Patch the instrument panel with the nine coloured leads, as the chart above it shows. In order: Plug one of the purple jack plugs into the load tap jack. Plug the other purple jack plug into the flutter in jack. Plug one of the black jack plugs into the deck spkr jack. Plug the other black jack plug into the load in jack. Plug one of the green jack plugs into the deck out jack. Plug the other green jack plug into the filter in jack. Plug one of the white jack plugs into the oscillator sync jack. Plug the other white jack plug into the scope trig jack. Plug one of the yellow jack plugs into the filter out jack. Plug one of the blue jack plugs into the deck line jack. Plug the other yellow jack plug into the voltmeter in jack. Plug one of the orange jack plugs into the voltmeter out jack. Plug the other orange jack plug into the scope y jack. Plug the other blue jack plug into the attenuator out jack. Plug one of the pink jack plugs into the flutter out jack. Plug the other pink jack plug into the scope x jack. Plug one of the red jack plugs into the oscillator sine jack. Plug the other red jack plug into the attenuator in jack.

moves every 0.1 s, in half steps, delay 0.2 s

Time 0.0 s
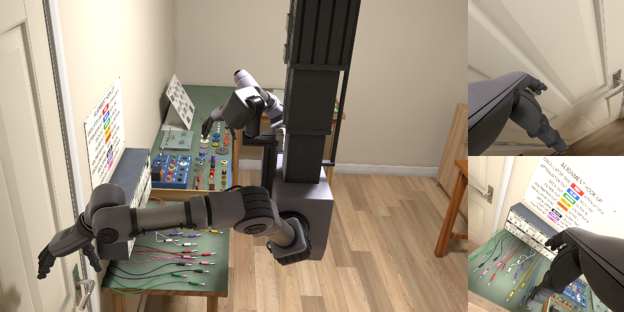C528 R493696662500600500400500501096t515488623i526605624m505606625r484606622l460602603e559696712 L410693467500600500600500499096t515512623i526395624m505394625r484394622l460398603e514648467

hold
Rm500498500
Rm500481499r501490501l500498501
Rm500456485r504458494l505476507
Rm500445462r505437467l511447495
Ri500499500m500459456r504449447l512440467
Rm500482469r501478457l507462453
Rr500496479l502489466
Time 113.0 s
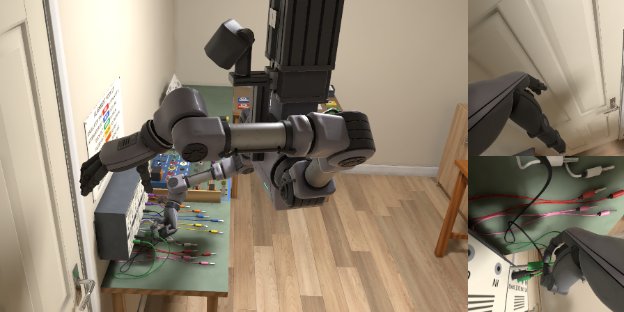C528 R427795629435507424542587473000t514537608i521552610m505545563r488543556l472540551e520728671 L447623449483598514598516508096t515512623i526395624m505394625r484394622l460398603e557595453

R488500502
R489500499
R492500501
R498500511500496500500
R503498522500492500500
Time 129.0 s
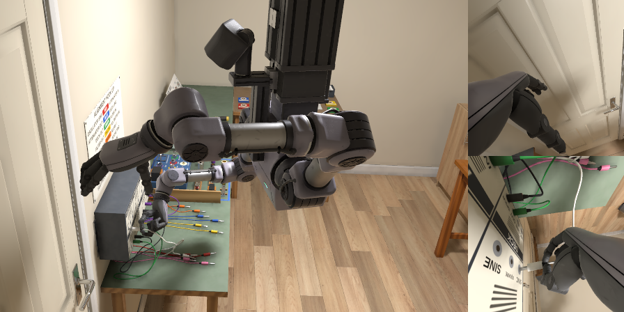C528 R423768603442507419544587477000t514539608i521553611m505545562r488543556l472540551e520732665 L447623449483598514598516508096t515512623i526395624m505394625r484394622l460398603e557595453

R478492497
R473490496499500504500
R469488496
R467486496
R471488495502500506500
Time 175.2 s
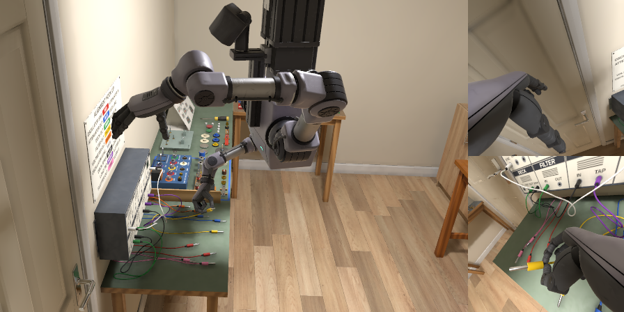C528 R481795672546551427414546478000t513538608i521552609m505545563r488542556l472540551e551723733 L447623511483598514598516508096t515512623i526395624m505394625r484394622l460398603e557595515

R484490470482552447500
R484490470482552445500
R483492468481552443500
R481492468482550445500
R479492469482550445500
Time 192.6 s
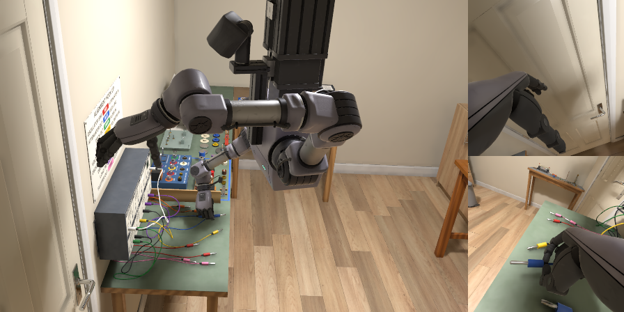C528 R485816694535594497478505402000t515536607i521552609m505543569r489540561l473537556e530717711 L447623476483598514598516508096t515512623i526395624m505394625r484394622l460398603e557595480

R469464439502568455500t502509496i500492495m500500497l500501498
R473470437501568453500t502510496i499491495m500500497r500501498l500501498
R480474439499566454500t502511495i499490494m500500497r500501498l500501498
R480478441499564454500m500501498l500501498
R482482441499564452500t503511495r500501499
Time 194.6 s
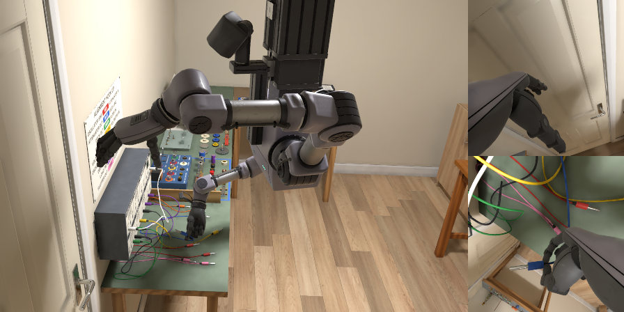C528 R463794624480502402504600502000t513537608i521552609m505545563r488543556l472540551e548734684 L447623477483598514598516508096t515512623i526395624m505394625r484394622l460398603e557595480

R461498416482550445500
R447502417484542453500
R428504425487530466500
R411506454494516481500
R400504479
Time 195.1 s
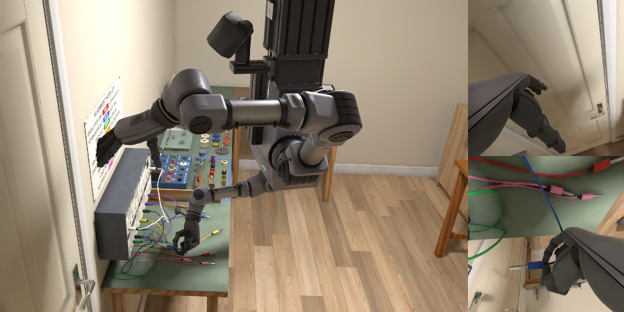C528 R450794603444506417542588478000t514537608i521552610m505545562r488543556l472541551e545743657 L447623476483598514598516508096t515512623i526395624m505394625r484394622l460398603e557595480

R413502498t502507497i499493496
R431502502t502508496i499492495
R463502502t502507497i499493496
Rt503506498i500494497
hold
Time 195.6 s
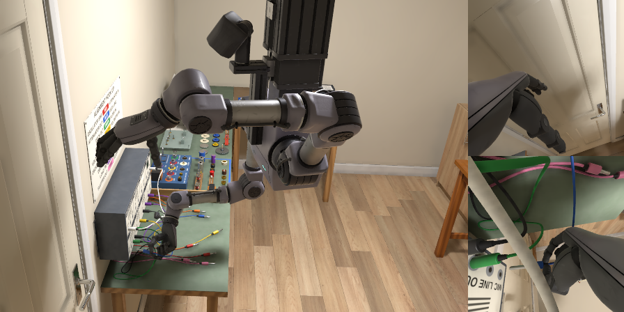C528 R429795600442507419544586476000t514537608i521552610m505545563r488543556l472541551e525745653 L447623476483598514598516508096t515512623i526395624m505394625r484394622l460398603e557595480

hold
hold
hold
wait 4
R489502497502514506500
R480502496506526511500
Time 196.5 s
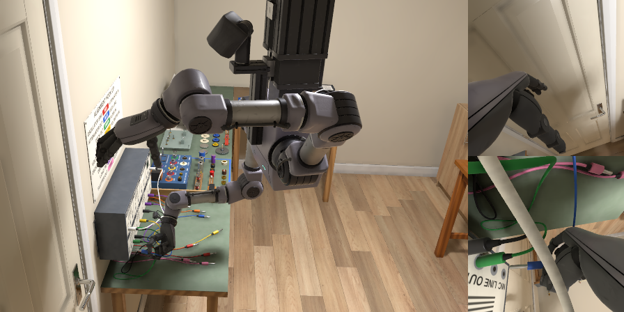C528 R430795601442507419545586476000t514537609i521552610m505545563r488543556l472541551e526745653 L447623476483598514598516508096t515512623i526395624m505394625r484394622l460398603e557595480

R480502496505522509500t502507497i499493496
R483500499t502508496i499492495
R484500503t502506497i499494496
R490500501
R492500501
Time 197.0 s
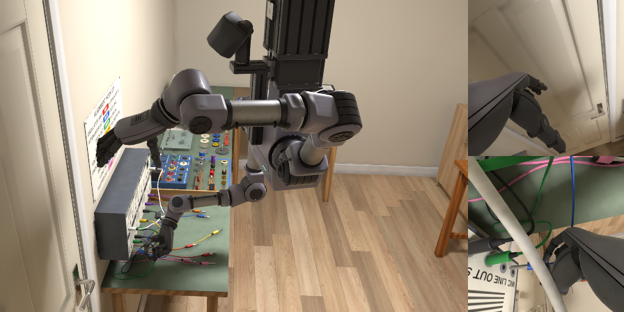C528 R425795600432506427536589473000t514537609i521551610m505545563r488543556l472541551e527745648 L447623476483598514598516508096t515512623i526395624m505394625r484394622l460398603e557595480

R490500501
R495500510500496500500
R501498521500490500500
R501496529499488498500
R496494531499486498500t503507497i500493496
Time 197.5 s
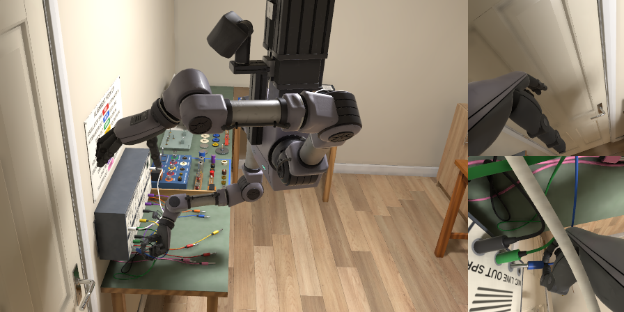C528 R423795602433506426537589474000t514537609i521552610m505545563r488543556l472541551e525745651 L447623476483598514598516508096t515512623i526395624m505394625r484394622l460398603e557595480

R488494527499486498500t503508496i500492495
R484492522499488498500t503509496i499490494
R487494513t503510495i499489493
Rt503511495i499488492
Ri499486491
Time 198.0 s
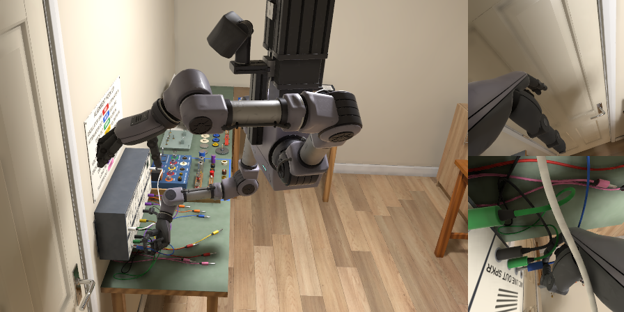C528 R423795608442507419542588478000t514538607i521553611m505545563r488543556l472541551e520744659 L447623476483598514598516508096t515512623i526395624m505394625r484394622l460398603e557595480

hold
R493496498
R487494498
R480492498
R470490497499500504500
R467488496500498506500
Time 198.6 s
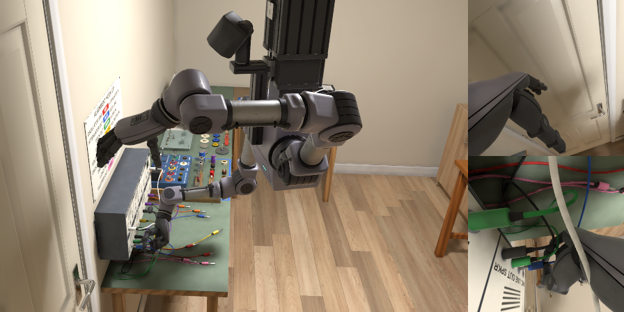C528 R422794608442507419542588478000t513539607i521553611m505545563r488543556l472541551e518744659 L447623476483598514598516508096t515512623i526395624m505394625r484394622l460398603e557595480

R463484498
R456480496500500506500
R454478494
R458480495501500508500
R460480494
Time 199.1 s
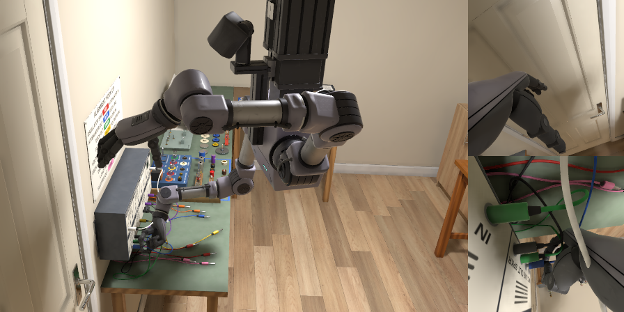C528 R418794608443506418541588478000t514541606i521555611m505545563r488543556l472541551e514744658 L448623476483598514598515508096t515512623i526395624m505394625r484394622l460398603e557595480

hold
R476488497501500504500
R487496500500500500500
R496500501500500500500
R505504503500500500500
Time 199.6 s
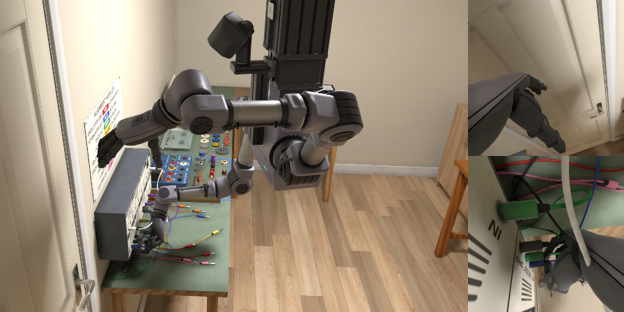C528 R418794608442506419541588478000t514541606i522555611m505545563r488543556l472541551e514744658 L448623476483598514598516508096t515512623i526395624m505394625r484394622l460398603e557595480

R507502502
hold
hold
hold
Rt503509496i499488491m500499501r500500501l500499500
R506500500t502502499i500496495m500499505r500499504l500498503
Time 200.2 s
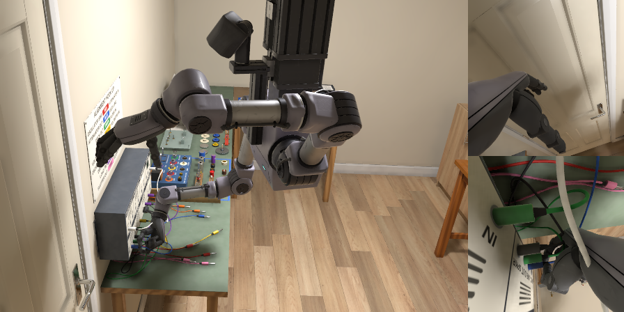C528 R418794608442506419541588478000t514540607i521553612m505545563r488543556l472540551e515744659 L447623476483598514598516508096t515512623i526395624m505394625r484394622l460398603e557595480

R508500504t502494500i501505497m500497508r500497507l500499505
R511500507t501492501i501508498m500500507r500499506l501498507
R513500519t501492501i501508499m500500508r500499506l500499506
R520498527t500496501r500500504
R549498520i500501500m500500503
R584500506
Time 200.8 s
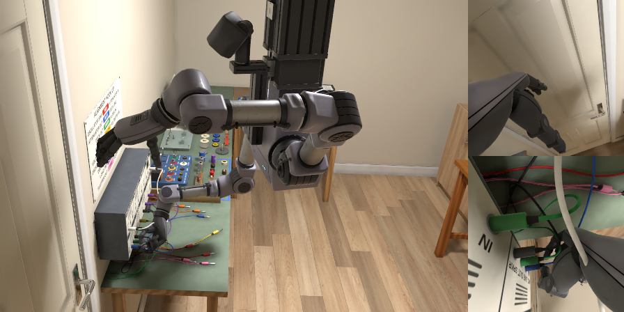C528 R421794612442507419541588478007t516531608i522562609m505544574r489540565l473538559e518744662 L447623476483598514598516508096t515512623i526395624m505394625r484394622l460398603e557595480

R618502499
R632498502501498502500
R628488518503490509500
R617478535507478521500
R586478549515460537500
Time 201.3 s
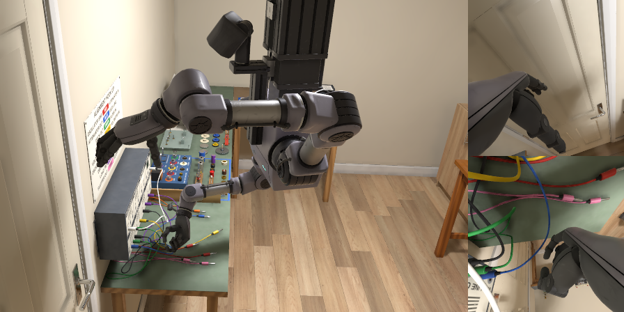C528 R450793614444507417540590480007t516531608i522561609m505544575r489540566l473538560e545740669 L447623476483598514598516508096t515512623i526395624m505394625r484394622l460398603e557595480

R554486556520444552500
R536492558520434561500
R530496558520430561500
R523498551518432559500
R518498549513430559500
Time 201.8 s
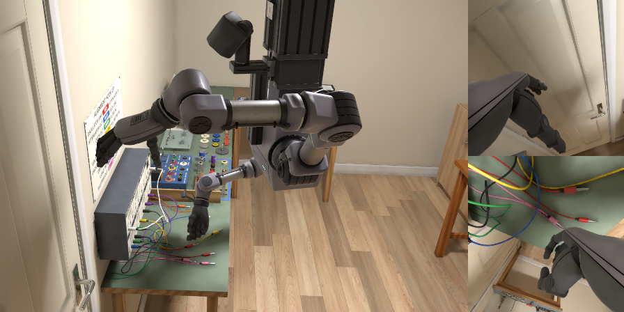C528 R468789628488506401499600506007t516531608i522561609m505544575r489540566l473538560e550729691 L447623476483598514598516508096t515512623i526395624m505394625r484394622l460398603e557595480

R516500549511428559500
R515502550511428558500
R513504546508428556500
R513504544506426555500
R513504544504424556500
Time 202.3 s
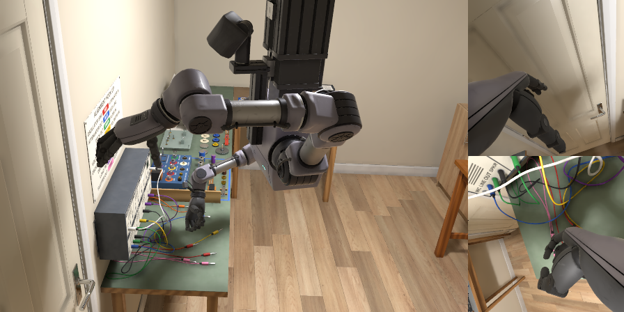C528 R474790641543525413445584497007t516531608i522561609m505544575r489540566l473538560e540723703 L447623476483598514598516508096t515512623i526395624m505394625r484394622l460398603e557595480

R511504545501424554500
R510506543501424552500
R511508540498424551500
R512512542494420551500
R511512545493420549500
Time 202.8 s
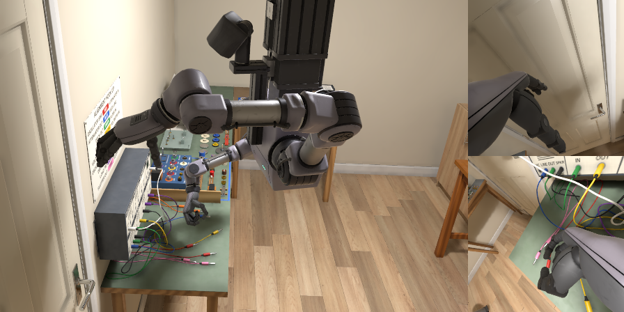C528 R478793654570555455429551451007t516531608i522561609m505544575r489540566l473538560e534721706 L447623476483598514598516508096t515512623i526395624m505394625r484394622l460398603e557595480

R510514543491420547500
R513518544488420546500
R514522542485420545500
R513526544485418543500
R512534542482418542500
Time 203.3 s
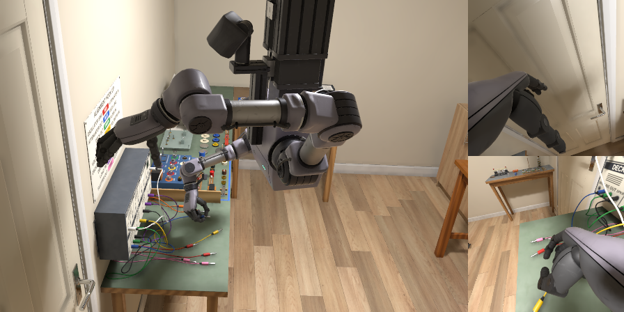C528 R481798668557582497467519407007t516531608i522561609m505544575r489540566l473538560e531721706 L447623476483598514598516508096t515512623i526395624m505394625r484394622l460398603e557595480

R511542540480420540500
R511550534480426536500
R508556523482436529500
R505560509487458519500
R503560501495478510500
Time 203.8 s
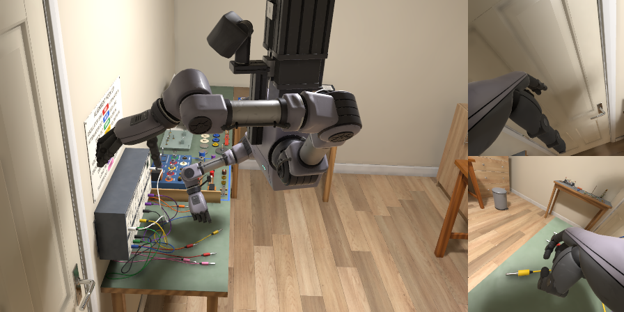C528 R482811678523597509530501405007t516531608i522561609m505544575r489540566l473538560e531726700 L447623476483598514598516508096t515512623i526395624m505394625r484394622l460398603e557595480

R502538499499492504500
hold
hold
R500500500
hold
